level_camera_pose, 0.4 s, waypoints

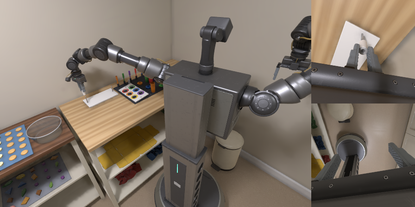R 686 482 810, 0 100 0, 78 0 -63, 110. L -587 621 1073, -1 100 1, -82 -1 57, 19. Base. Camera 754, -4 59 81, 100 7 0
R672621453500600500578500437110 L353655518499600501418499557019 B500500500

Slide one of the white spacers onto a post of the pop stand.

L354657518499600501418499557013
